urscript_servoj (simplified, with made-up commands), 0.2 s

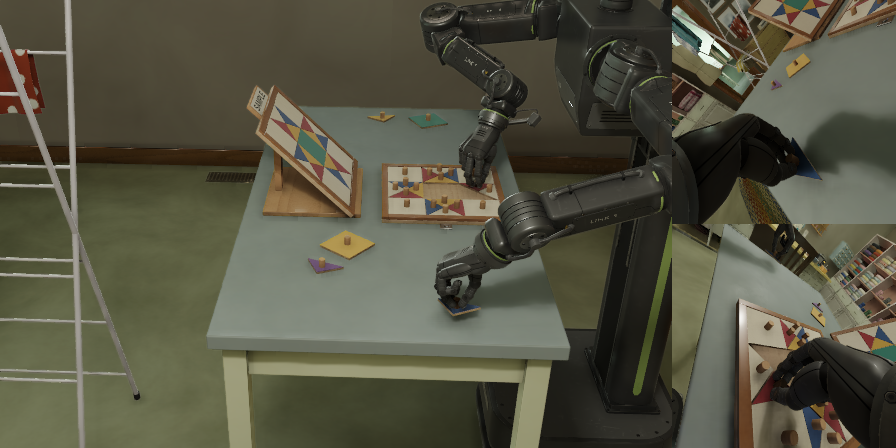R joints 83 20 -110 137 32 -71 80, 295 56 27, 0 0 -100, 64 77 0, 10, tips 12 29 105, 20 49 105, 6 54 105, -8 34 53, -18 32 49. L joints 104 104 -117 94 113 -48 -47, 386 537 41, 0 0 -100, -91 42 0, 4, tips 12 -30 104, 20 -50 105, 6 -44 105, -9 -34 53, -18 -34 48. Torso joints 647. Base. Camera 540 1665 797, 3 -88 -48, -100 -4 0
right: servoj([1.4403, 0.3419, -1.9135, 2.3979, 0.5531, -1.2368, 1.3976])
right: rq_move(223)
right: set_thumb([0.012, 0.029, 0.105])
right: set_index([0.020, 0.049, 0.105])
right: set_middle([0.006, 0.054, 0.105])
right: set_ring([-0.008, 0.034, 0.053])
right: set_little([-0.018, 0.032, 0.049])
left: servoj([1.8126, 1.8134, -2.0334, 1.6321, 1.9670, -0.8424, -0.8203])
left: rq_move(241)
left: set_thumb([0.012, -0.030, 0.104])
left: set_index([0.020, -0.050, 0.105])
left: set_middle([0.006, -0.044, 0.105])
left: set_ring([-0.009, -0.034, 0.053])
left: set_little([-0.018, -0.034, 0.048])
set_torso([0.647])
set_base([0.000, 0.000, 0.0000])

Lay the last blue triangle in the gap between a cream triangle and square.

right: servoj([1.4626, 0.3437, -1.8899, 2.4135, 0.5890, -1.2463, 1.3957])
right: rq_move(178)
right: set_thumb([0.012, 0.021, 0.105])
right: set_index([0.020, 0.058, 0.105])
right: set_middle([0.006, 0.061, 0.105])
right: set_ring([-0.008, 0.034, 0.054])
right: set_little([-0.017, 0.033, 0.049])
left: servoj([1.8264, 1.8210, -1.9815, 1.6977, 1.9981, -0.9686, -0.9278])
left: rq_move(255)
left: set_thumb([0.013, -0.033, 0.103])
left: set_index([0.020, -0.047, 0.105])
set_base([0.000, 0.000, -0.0001])
